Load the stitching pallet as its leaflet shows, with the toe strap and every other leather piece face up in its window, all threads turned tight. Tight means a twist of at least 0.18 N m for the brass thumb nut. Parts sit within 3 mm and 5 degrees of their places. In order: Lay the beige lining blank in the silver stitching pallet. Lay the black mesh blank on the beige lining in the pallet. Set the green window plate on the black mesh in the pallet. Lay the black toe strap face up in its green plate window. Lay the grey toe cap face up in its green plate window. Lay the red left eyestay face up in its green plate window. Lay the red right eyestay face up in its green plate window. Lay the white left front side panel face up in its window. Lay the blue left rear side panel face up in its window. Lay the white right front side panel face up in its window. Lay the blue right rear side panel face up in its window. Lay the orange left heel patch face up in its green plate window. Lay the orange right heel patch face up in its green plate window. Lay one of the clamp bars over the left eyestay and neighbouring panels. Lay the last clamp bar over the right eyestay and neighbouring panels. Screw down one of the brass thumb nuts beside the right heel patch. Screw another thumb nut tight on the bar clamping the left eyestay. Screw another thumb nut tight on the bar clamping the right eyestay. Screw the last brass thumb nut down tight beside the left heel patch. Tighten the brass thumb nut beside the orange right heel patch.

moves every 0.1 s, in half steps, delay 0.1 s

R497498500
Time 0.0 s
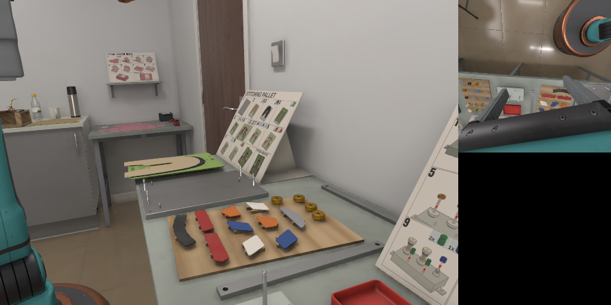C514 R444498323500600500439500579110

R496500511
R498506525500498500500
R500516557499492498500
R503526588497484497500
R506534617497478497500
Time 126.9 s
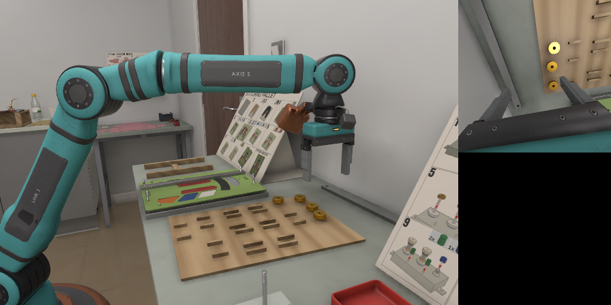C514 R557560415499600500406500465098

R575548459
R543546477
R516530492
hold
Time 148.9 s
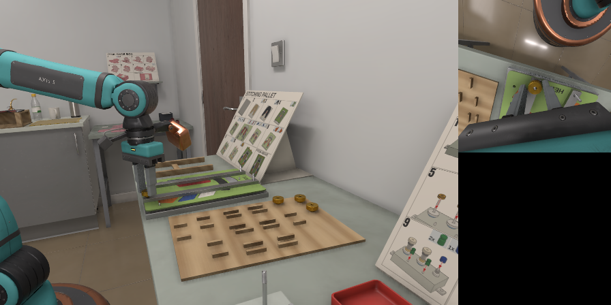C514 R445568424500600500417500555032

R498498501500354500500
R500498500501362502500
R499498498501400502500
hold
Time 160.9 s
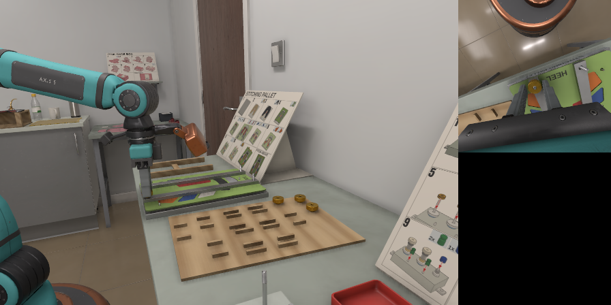C514 R445568424500600500471500596032

R497498500500366500500
R499498498500366500500
R499498498500366500500
R500498500501366502500
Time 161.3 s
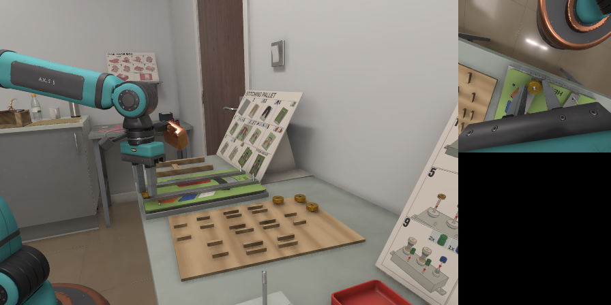C514 R445568424501600499413501549032

R498498501501366502500
R498498501501372502500
R497498500500408500500
R499498498500448500500
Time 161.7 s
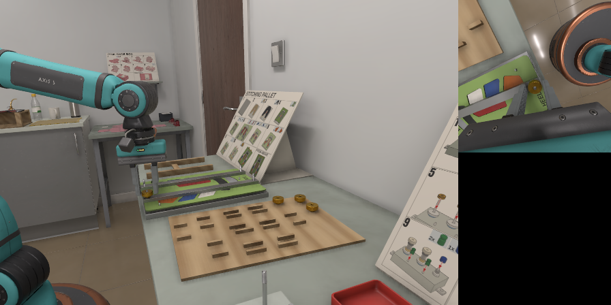C514 R445568424501600500403501477032

hold
hold
hold
R497498500
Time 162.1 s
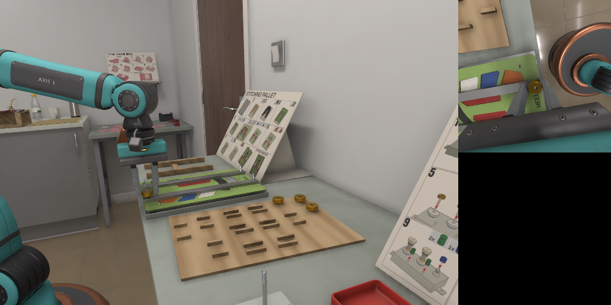C514 R445568424501600500407500463032

R497498500500524500489
R497498500500564500500
R497498500500602500500
R497498500500624500500
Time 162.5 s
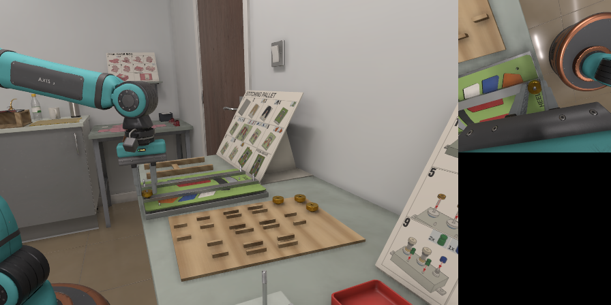C514 R445568424500600500402500482026

R499498498500632500500
R500498500502634499500
R500498500500634497500
R500498500499634498500
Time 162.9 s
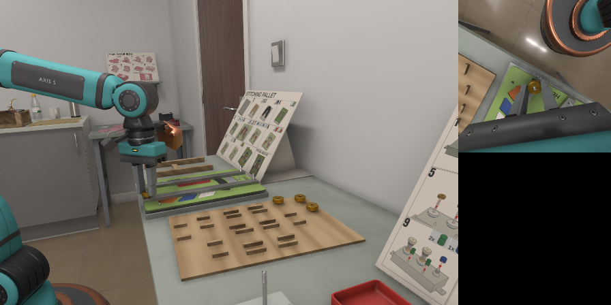C514 R445568424499600500415500553026

R500498500499636498500
R500498500499636498500
R500498500499636498500
R499498498499634498500
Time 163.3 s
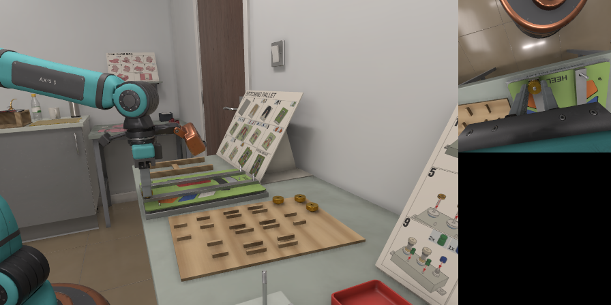C514 R445568424499600500476500597026

R499498498499634498500
R499498498499634498500
R499498498499634498500
R499498498497634500500
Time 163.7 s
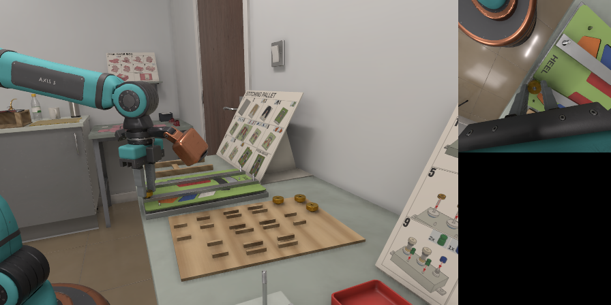C514 R445568424499600500550500587026

R499498498497634500500
R499496498498636501500
R499496498498636501500
R499496498498636501500
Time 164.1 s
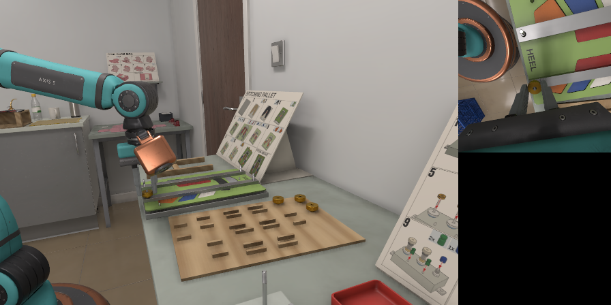C514 R445568424500600500596500528026

R499496498498634501500
R499496498500634500500
R499496498500634500500
R499496498500634500500
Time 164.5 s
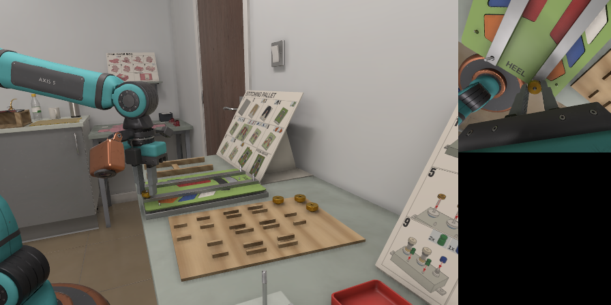C514 R445568424500600500589500454026

R499496498500634500500
R499496498501634502500
R499496498501612502500
R499496498501572502500
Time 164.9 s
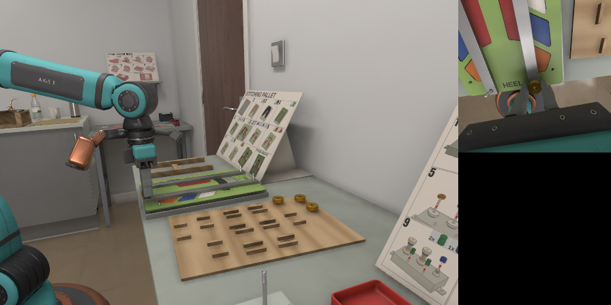C514 R445568424500600500532500405026

hold
hold
hold
hold
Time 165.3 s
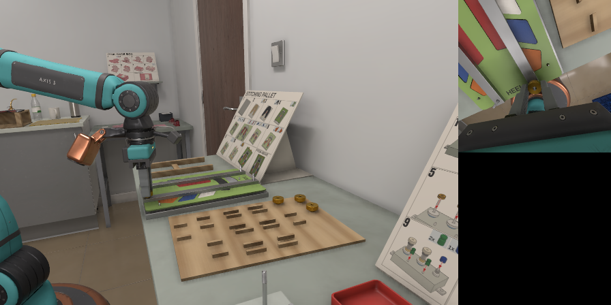C514 R445568424500600501510501401026

R497496500500454500510
R497496500500408500506
R497498500500372500500
R497498500500358500500
